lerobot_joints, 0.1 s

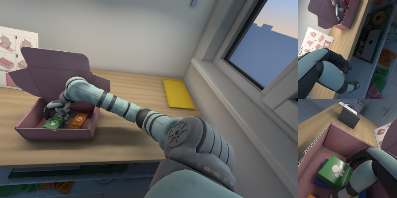R joints 41 37 -14 96 76 -87 39, 584 -188 836, -5 24 -97, 94 35 4, 70, tips 13 -2 104, 18 80 105, 4 80 105. L joints 125 84 -131 92 -36 46 81, 560 330 956, 24 6 -97, -28 96 -1, 27, tips 12 -20 105, 18 -60 105, 4 -60 105. Torso joints 190. Base. Head -59 37. Camera 139 -74 1316, 29 -69 -66, -84 -51 17
{"right_j1.pos": 41.3, "right_j2.pos": 36.6, "right_j3.pos": -13.6, "right_j4.pos": 96.3, "right_j5.pos": 75.9, "right_j6.pos": -86.8, "right_j7.pos": 38.5, "right_grip.pos": 87, "right_thumb_x.pos": 12.7, "right_thumb_y.pos": -2.5, "right_thumb_z.pos": 104.4, "right_index_x.pos": 17.8, "right_index_y.pos": 80.3, "right_index_z.pos": 105.2, "right_middle_x.pos": 3.6, "right_middle_y.pos": 80.4, "right_middle_z.pos": 105.1, "left_j1.pos": 124.6, "left_j2.pos": 84.0, "left_j3.pos": -131.0, "left_j4.pos": 91.8, "left_j5.pos": -36.3, "left_j6.pos": 46.0, "left_j7.pos": 81.1, "left_grip.pos": 34, "left_thumb_x.pos": 12.5, "left_thumb_y.pos": -19.6, "left_thumb_z.pos": 104.8, "left_index_x.pos": 17.9, "left_index_y.pos": -59.7, "left_index_z.pos": 105.5, "left_middle_x.pos": 3.5, "left_middle_y.pos": -59.6, "left_middle_z.pos": 105.2, "t1.pos": 190.3, "forward.pos": 0.0, "left.pos": 0.0, "turn_left.pos": 0.0, "pan.pos": -59.3, "tilt.pos": 36.6}

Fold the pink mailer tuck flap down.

{"right_j1.pos": 41.6, "right_j2.pos": 36.8, "right_j3.pos": -13.8, "right_j4.pos": 96.8, "right_j5.pos": 75.7, "right_j6.pos": -87.3, "right_j7.pos": 39.2, "right_grip.pos": 88, "right_thumb_x.pos": 12.8, "right_thumb_y.pos": -2.8, "right_thumb_z.pos": 104.4, "right_index_x.pos": 17.7, "right_index_y.pos": 81.3, "right_index_z.pos": 105.1, "right_middle_x.pos": 3.7, "right_middle_y.pos": 80.6, "right_middle_z.pos": 105.1, "left_j1.pos": 124.6, "left_j2.pos": 84.0, "left_j3.pos": -131.0, "left_j4.pos": 91.8, "left_j5.pos": -36.3, "left_j6.pos": 46.0, "left_j7.pos": 81.1, "left_grip.pos": 35, "left_thumb_x.pos": 12.8, "left_thumb_y.pos": -20.2, "left_thumb_z.pos": 105.0, "left_index_x.pos": 17.9, "left_index_y.pos": -60.0, "left_index_z.pos": 105.4, "left_middle_x.pos": 3.8, "left_middle_y.pos": -60.0, "left_middle_z.pos": 105.3, "t1.pos": 190.3, "forward.pos": 0.0, "left.pos": 0.0, "turn_left.pos": 0.0, "pan.pos": -59.3, "tilt.pos": 36.6}
